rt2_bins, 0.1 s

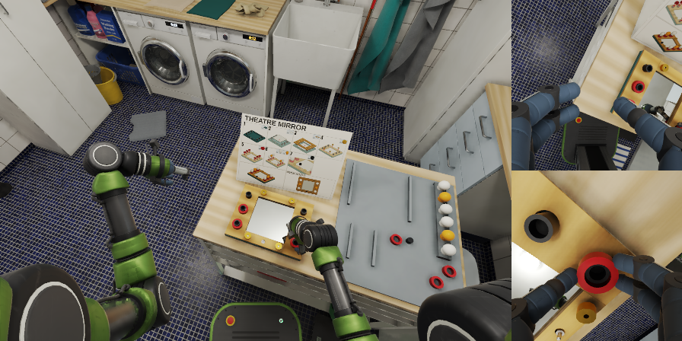R 379 -146 55, -2 -1 -100, -89 -46 2, 32, tips 0 -26 145, 12 23 146, -12 24 147. L 510 250 286, 28 -19 -94, 5 -98 21, 32, tips 0 25 146, 12 -24 147, -12 -24 146. Base. Head 0 57. Camera 102 1 967, 54 0 -84, 0 -100 0

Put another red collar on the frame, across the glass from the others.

0 128 128 126 128 128 128 220 128 128 128 128 128 128 128 128 128 128 128 128 128 128 128 191 128 128 128 128 128 128 128 128 128 128 128 128 128 128
